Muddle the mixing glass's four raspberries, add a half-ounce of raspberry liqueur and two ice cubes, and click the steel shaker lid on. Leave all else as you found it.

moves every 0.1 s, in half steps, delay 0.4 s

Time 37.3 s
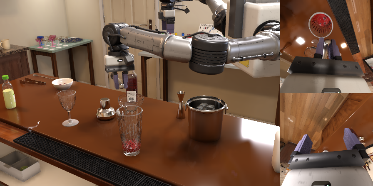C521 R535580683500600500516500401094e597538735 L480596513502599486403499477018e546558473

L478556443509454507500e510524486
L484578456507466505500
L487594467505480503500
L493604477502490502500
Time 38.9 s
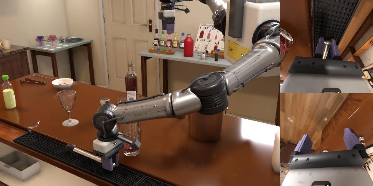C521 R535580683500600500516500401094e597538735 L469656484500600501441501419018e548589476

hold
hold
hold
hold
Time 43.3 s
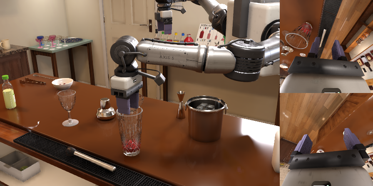C521 R529580678500600500529500404094e584539739 L491599473500600500453500412038e573562468

B480490543
B487494529
B494498513
hold
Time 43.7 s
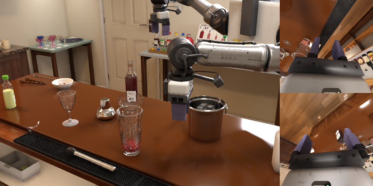C521 R523580669500600500548500412094e564539739 L529599460499600500472500404038e610562472

hold
hold
hold
hold
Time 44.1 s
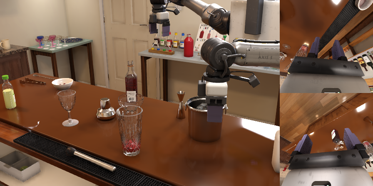C521 R522580664500600500556500417094e557539738 L548600456499600500481500402038e627562476

hold
hold
hold
hold
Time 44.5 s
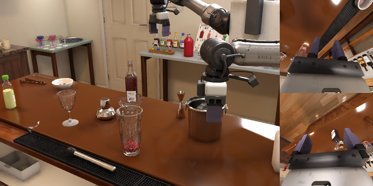C521 R522580664500600500556500417094e557539738 L547599456500600500481500402038e627562476

hold
hold
R498504498496504499500 L499498508498506500523
R493508495491508495500 L498496516496514501500
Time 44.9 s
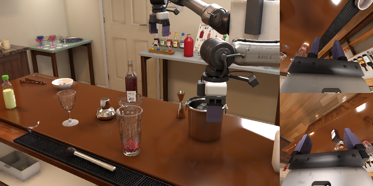C521 R522580664500600500556500417094e557539738 L548599456500600500481500402038e627562476

R489512491486516490500 L498494527492522503500
R484518488482522486500 L495490537488530504500
R480524485475528481500 L493486551485542506500
R475528481469534478500 L493484564483552506500
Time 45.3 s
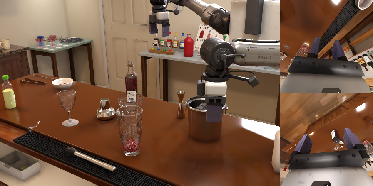C521 R522580664500600499555499416094e557539738 L547599457499600500479499402038e627562476

R471532480464540477500 L492482572481558507500
R467532478462542475500 L490480574479562507500e506482499
R464534477460544473500e500510502 L491480578479564507500
R464534477460544471500e499512504 L491482580477564507500
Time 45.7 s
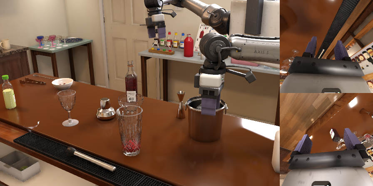C521 R518584661509598484540481410094e557542738 L546597465495600492457490410058e630561475

R463532479462544471500e494518503 L490488584475562508500
R464534477463542467500e488522498 L490496588475560508500
R464534477467542464500e483526496 L493498592471558508500
R464536477470542462500 L493506596467558509500
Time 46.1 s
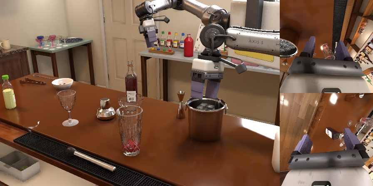C521 R511591656518586452505451413094e557545739 L545593482483597480423475442061e632558474

R467534478472540459500 L494514600465556511500
R467536478474538455500 L494522604463554511500
R467536478475536453500 L497528609459552512500
R467538478477534451500 L498536611457550512500
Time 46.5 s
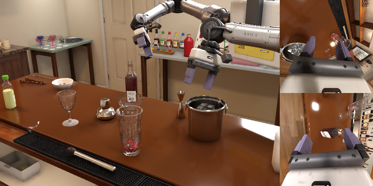C521 R503599651517564425463434435094e554550739 L543591501466590472408462489061e630555475

R469538480481532448500 L500542615456548514500
R471536480482530446500 L500546617456544516500
R475532481483524448500 L500550617456542518500
R478532485485520454500 L502552615454542519500
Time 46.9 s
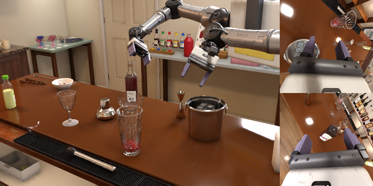C521 R496607646510542410427442464094e549558737 L542596524446577466417459539061e621556479

R480526487489518463500 L504550613456538518500
R484520490490514471500 L503544605460536516500
R491514493493508479500 L502538589467530513500
R493508495496506486500 L502530568475524512500
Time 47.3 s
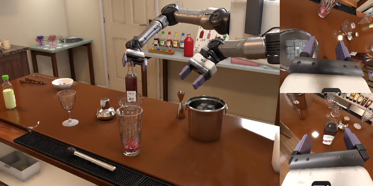C521 R489615642503526403404474490094e543566734 L542606550425557465442471576061e603559492

L501522548483516508500
R500502500 L500514530488510504500
L500506514494506501500
R500500500500500500500
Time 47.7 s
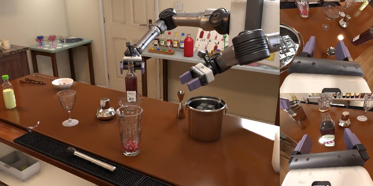C521 R486620640499518402400497501094e541571731 L543616573411537473468492594061e586564511

hold
hold
hold
hold
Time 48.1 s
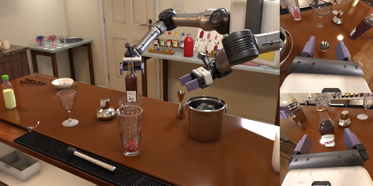C521 R485620640498518402400500502094e540572731 L543619580407530478477500597061e582566519

hold
L498500498
hold
hold
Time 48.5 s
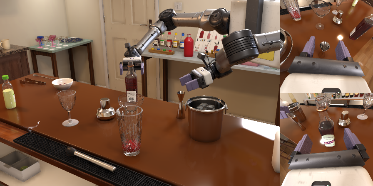C521 R485620640498518402400500502094e541572731 L543619580407531478477500597061e582565519

hold
hold
hold
R501514490 L498516500
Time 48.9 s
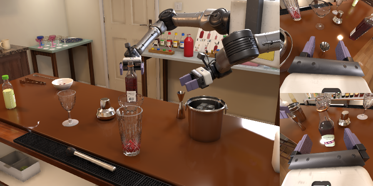C521 R485620640498518402400500502094e541572731 L542619580407531478477500597061e582565519

R501530478500502500500 L494532499
R501546462 L489554495
R499552452500504500500 L485566496e496540515
R498544446 L483568496e496538515
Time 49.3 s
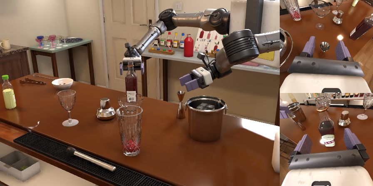C521 R485620640498518402400500502094e541572731 L542619580407531478477500597061e582565519

R499530448 L481558495
R498518454 L483544494500500500500
R499512464 L487530496
R499506480 L492516499
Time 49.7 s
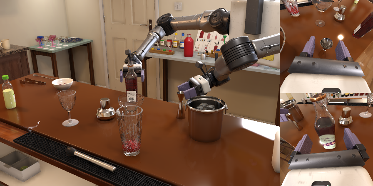C521 R485629632496517402400500504094e537579727 L540630579407530478477500597061e581572520

hold
hold
R500500500500500500460 L502500500500500500460
R500500500500500500460 L500500500500500500460
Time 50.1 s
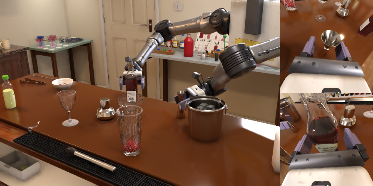C521 R485634622496517402400500505094e533586722 L536640578407530478477500597061e581579522

R500500500500500500460 L500500500500500500460
hold
R500500500500500500460 L500500500500500500460
R500500500500500500460 L500500500500498500460
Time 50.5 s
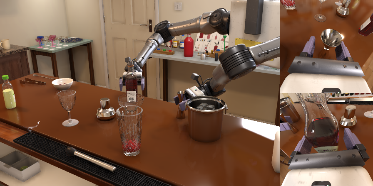C521 R485634621495518402400500505094e533587721 L536641578407530478477500597061e581579522

R500500500500500500460 L500498500500498500465
R500500500500500500460 L500498500500500500500
R500500500500500500460 L500500500
R500500500500500500490
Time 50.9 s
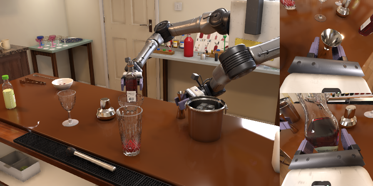C521 R485634621495518402400500505074e533587721 L536641578407530478477500597035e581579522

R500500500500500500490
R500500500500500500490
hold
hold
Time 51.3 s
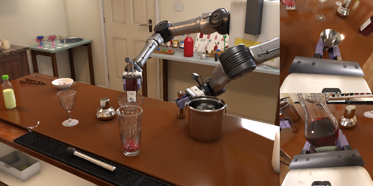C521 R485634621495517402400500505056e533587721 L536641578407530477476500597019e581579522

hold
hold
hold
hold
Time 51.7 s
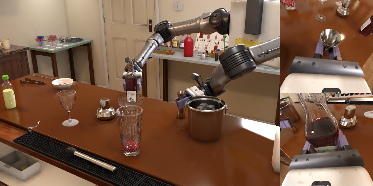C521 R485634621495517402400500505056e533587721 L536641578407530477476500597019e581579522

hold
hold
R500482500 L500482500
R498460498 L500460498
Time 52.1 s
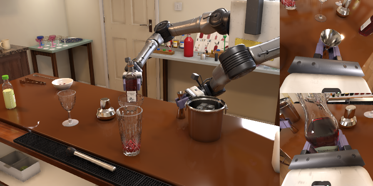C521 R485634621495518402400500505056e533587721 L536641578407530477476500597019e581579522

R488430486501502508500 L493432493500504500500
R476414471500504516500 L484412484500508500500
R465414454502506526500 L475404469500514500500e524402454
R457424441503508534500 L468404460500520500500
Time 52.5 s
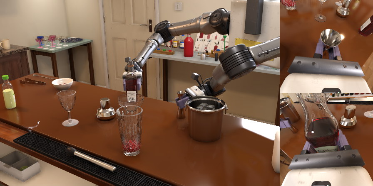C521 R485634621495518402400500505056e533586722 L536639579407530477476500597019e581578522

R454428434503510536500 L464406457500524502500
R454430432503510534500 L461410451500524502500
R453434426503512534500e458486447 L454418446500524500500
R456440419504512532500 L449428437500522500500
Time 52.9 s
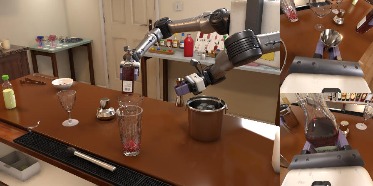C521 R480618615490519402401488508056e532582721 L533622575406531483482500598019e584562515

R461448413506514527500 L443444427500520500500
R467460410505514523500 L440462422500518500500
R473472407505514520500 L436478416500516500500
R474482405504516516500 L433492414500512500500
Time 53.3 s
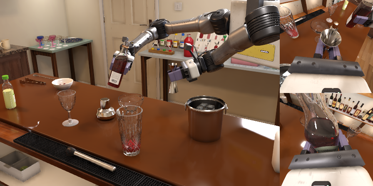C521 R471603600478517404408463514056e524581712 L525602565405530500500500600019e596543502

R477488406506516513500 L435500414500510500500
R479490406506514513500 L433502414500510500500
R481490406506514513500e476478398 L433504412500510500500
R481492406506516513500e483482395 L433504414500510502500
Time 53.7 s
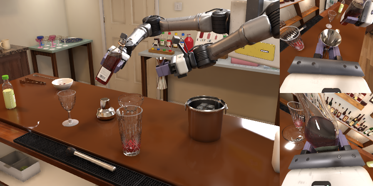C521 R463594580465516408418446521056e514573696 L511593548406531513514500599019e607539493

R481492406504516514500e491474394 L436504418500510502500
R483490405504516514500e496480387 L443504425500510500500
R485488407506516513500 L456504444
R489490411508514515500 L471504464500502500500
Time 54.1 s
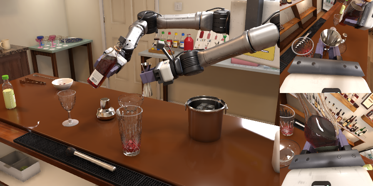C521 R459592559454515413427437528056e507565674 L497593529407531521522500598019e609546489

R497492424511512519500 L486504484500502500500
R506492441513508522500
R512492458514504524500 L498500502
R516492473513502522500
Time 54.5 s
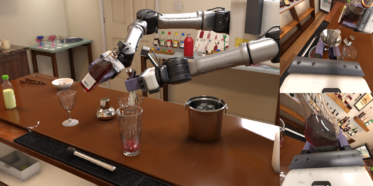C521 R455590539442513419437430533056e506561650 L485593512409531527529500596019e605558489

R516492484510502517500
R513494490508502513500
hold
R502496498
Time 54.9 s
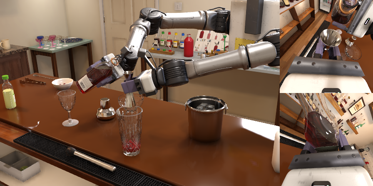C521 R456588525436510424452418530056e509558634 L483593510409531528530500596019e604560490

hold
R500496500500498502500
hold
R498498500
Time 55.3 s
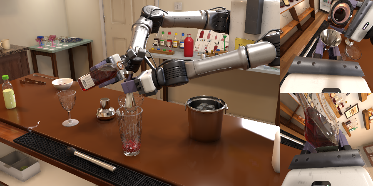C521 R459588523434508425460412525056e511555631 L483594511409531528530500596019e604560490

hold
hold
R498496498 L498498500
hold
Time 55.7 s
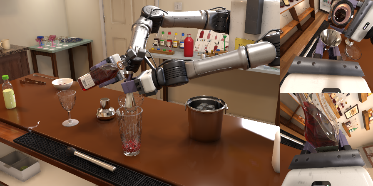C521 R459588523434508425460412525056e510555631 L483594511409531528530500596019e604560490

R498496498 L498498498
L498498498
hold
hold
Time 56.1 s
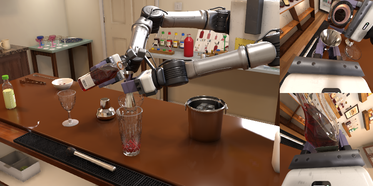C521 R459588523435508425460412525056e510556631 L483594511409531528530500596019e604560490

hold
hold
hold
hold
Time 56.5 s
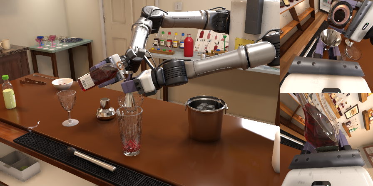C521 R459588522435508425460412525056e511556631 L483593511409531528530500596019e604560490

hold
hold
hold
hold
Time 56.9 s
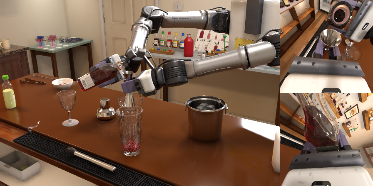C521 R459588522435508425460412525056e511556631 L483593511409531528530500596019e604560490

hold
hold
hold
hold
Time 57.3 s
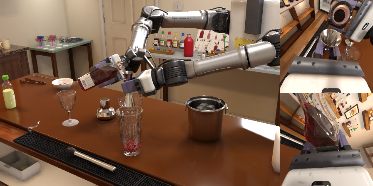C521 R459588522435508425460412525056e511556631 L483593511409531528530500596019e604560490

hold
hold
R496490501505500507500
R494484503508500515500
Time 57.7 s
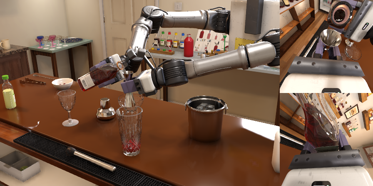C521 R459588522435508425460412525056e511556631 L483593511409531528530500596019e604560490

R494478503511500519500
R494478503513500520500
R494478503513500520500
R496480503510500517500
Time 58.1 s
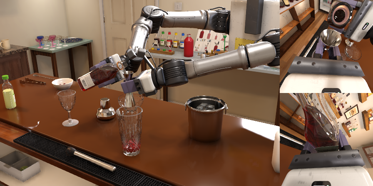C521 R459587523434508425462411524056e511555631 L483594511409531528530500596019e604560490

R498488500505500509500
hold
hold
R500496500
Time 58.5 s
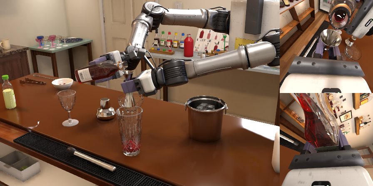C521 R457583523433505426475404515056e511551630 L483593511409531528530500596019e604560490

hold
hold
hold
hold
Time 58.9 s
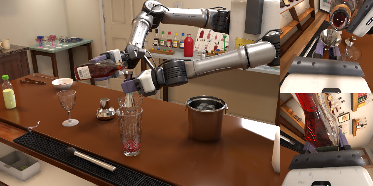C521 R457582524433505426479403513056e512550630 L483594511409531528530500596019e604560490

R498494500501500504500
R498492500503500506500
hold
hold
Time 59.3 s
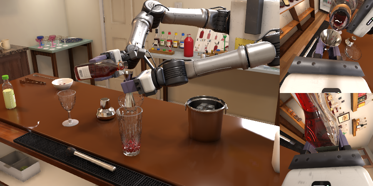C521 R457582524433505426479403513056e512550630 L483593511409531528530500596019e604560490

hold
hold
hold
hold
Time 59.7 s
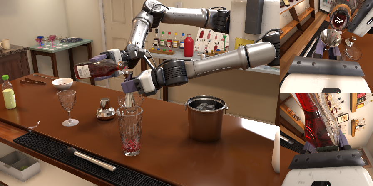C521 R457581524433504426481402512056e512549630 L483593511409531528530500596019e604560490

R498496498500500502500
R498494498
hold
R500494500500500502500
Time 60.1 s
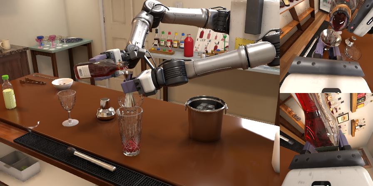C521 R457581524433504426481402512056e512549630 L483593511409531528530500596019e604560490

R500496500
hold
hold
hold
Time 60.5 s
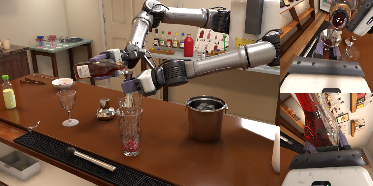C521 R457581523433504426482402511056e512549630 L483593511409531528530500596019e604560490

hold
R498496500
R498494500500500502500
hold
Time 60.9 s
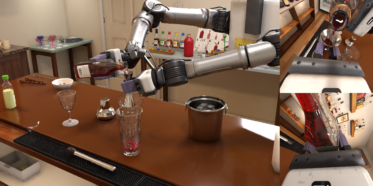C521 R457581524433504426482402511056e512549630 L483593511409531528530500596019e604560490

hold
hold
hold
hold
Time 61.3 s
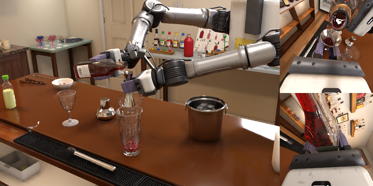C521 R457581524433504426482402511056e512549630 L483593511409531528530500596019e604560490

hold
hold
hold
hold
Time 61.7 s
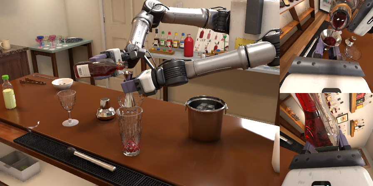C521 R457581524433504426483402511056e512549630 L483593511409531528530500596019e604560490

hold
hold
hold
hold
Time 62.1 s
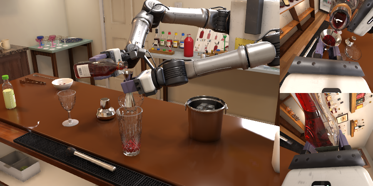C521 R457581524433504426483402511056e512549630 L483593511409531528530500596019e604560490

hold
hold
hold
hold
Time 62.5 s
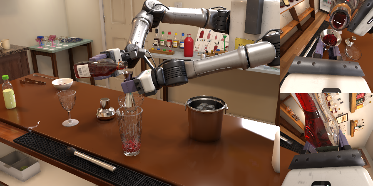C521 R457581524433504426483402511056e512549630 L483593511409531528530500596019e604560490

hold
hold
hold
hold
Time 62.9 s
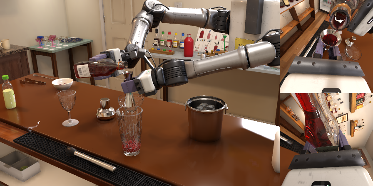C521 R457581524433504426483402511056e512549630 L483593511409531528530500596019e604560490

hold
hold
hold
hold
